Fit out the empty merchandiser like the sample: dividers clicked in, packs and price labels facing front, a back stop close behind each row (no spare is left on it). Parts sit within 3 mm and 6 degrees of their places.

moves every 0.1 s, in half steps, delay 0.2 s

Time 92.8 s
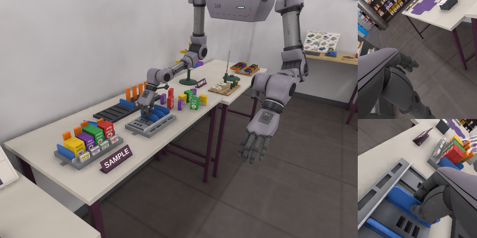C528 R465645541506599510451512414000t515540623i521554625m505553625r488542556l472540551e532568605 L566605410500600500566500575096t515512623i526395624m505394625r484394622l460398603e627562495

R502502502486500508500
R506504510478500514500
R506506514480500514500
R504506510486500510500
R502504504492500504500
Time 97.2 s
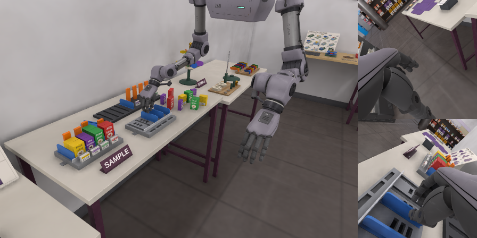C528 R464639543495600491451490414016t514531624i522562626m505562625r489541564l473538559e534564619 L566605410500600500566500575096t515512623i526395624m505394625r484394622l460398603e627562495

R414500591506504496500
R410506592506504498500
R414512593504502498500
R414518589504502498500
R421528583506504498500
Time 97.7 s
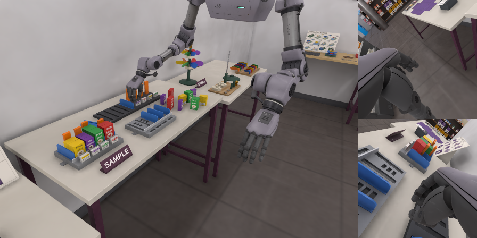C528 R441634568498600496448496415016t514531624i522562626m505562625r489540566l473538559e511555639 L566605410500600500566500575096t515512623i526395624m505394625r484394622l460398603e627562495

R435540567
R465542537502502498500
R488538514
R502538500
R502532498
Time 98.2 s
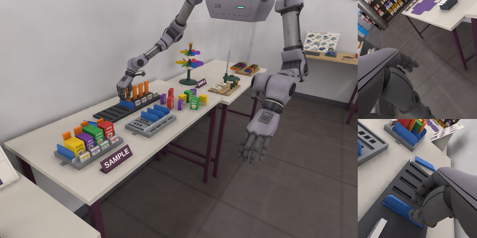C528 R423642587500600499446499416016t514531624i522562626m505562625r489540566l473538559e495549640 L566605410500600500566500575096t515512623i526395624m505394625r484394622l460398603e627562495

R500520498
R500506500
hold
hold
Rt501501501i500497500m500498500
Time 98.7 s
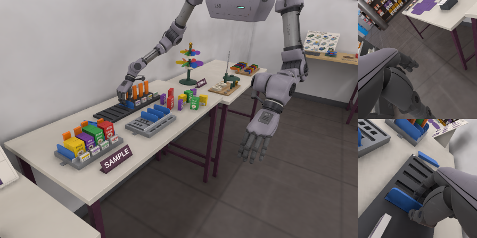C528 R423649587500600499446500416016t514531624i522562626m505562625r489540566l473538559e495552634 L566605410500600500566500575096t515512623i526395624m505394625r484394622l460398603e627562495

Rt501504501i499493500m500495500
Rt500505500m500495500
Rt500507500i499493500m500495500
Rt500506500i499494500m500495500
Rt500505500m500495500
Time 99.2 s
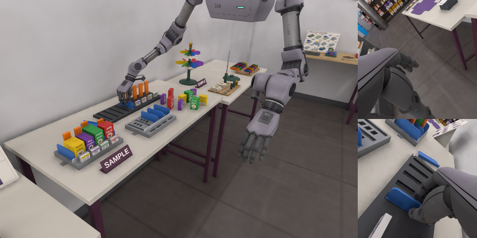C528 R423649587500600500446500416008t515534625i521557626m505558625r489540566l473538559e495552634 L566605410500600500566500575096t515512623i526395624m505394625r484394622l460398603e627562495

Rt500503499i500495498m500499499
Rt501513495i499491497m500495497r500500499l500500499
Rt503524490i499487495m500491495r500500497l500500497
Rt504530486i499483493m500488494
R498496500i499482492m500488493r500500497
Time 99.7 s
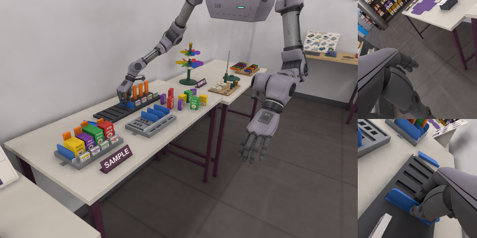C528 R423649587500600500446500416000t515538625i521553626m505554625r489540566l473538559e495552634 L566605410500600500566500575096t515512623i526395624m505394625r484394622l460398603e627562495

R498476500m500488493r500500497l500500498
R502454496l500500498
R519442470502498500500m500488494r500500497l500500498
R537444439504498498500r500501497l500501498
R551452415504498498500
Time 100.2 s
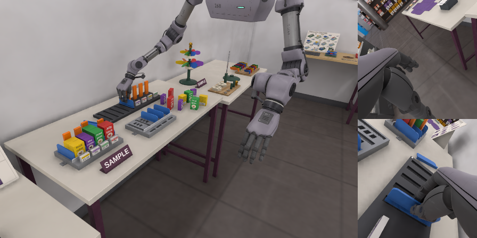C528 R423644587500600500446500416000t514540624i521552626m505553625r489540561l473538555e495550638 L566605410500600500566500575096t515512623i526395624m505394625r484394622l460398603e627562495

R556462405504498498500r500501498l500501498
R558472403504498498500
R558476397506498496500r500501498l500501498
R560484399506498496500
R560490397504496498500
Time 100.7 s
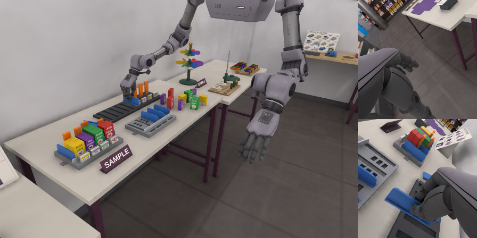C528 R434633569501600503448503415000t514540624i521552626m505553625r488541558l473539553e506557634 L566605410500600500566500575096t515512623i526395624m505394625r484394622l460398603e627562495

R562502397506496498500
R556514403506498498500
R545536419504498498500
R535554441502498498500
R521554468
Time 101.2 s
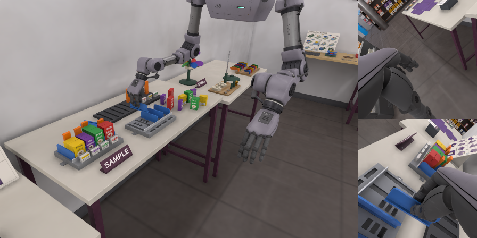C528 R452631539504600509450510414000t514540624i521552626m505553625r488542556l472540551e522567607 L566605410500600500566500575096t515512623i526395624m505394625r484394622l460398603e627562495

R506540490
R500520502500500500500
R498506502
hold
hold
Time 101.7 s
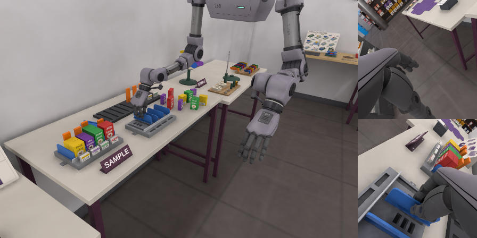C528 R457642531505599510451511414000t514540624i521552626m505553625r488542556l472540551e525568596 L566605410500600500566500575096t515512623i526395624m505394625r484394622l460398603e627562495

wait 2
R502506496504506498500t506529486r500501500l500501500
R504514492508510496500
R504514492506508496500
R502510498
R504506500
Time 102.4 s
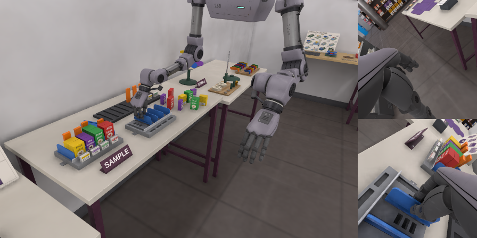C528 R457643531506599513448514416000t515540624i521553626m505553625r488543556l472540551e525568594 L566605410500600500566500575096t515512623i526395624m505394625r484394622l460398603e627562495

R506502496
R504502496498500498500
R498502498496500496500
R498502498496500498500
R498502498494500502500
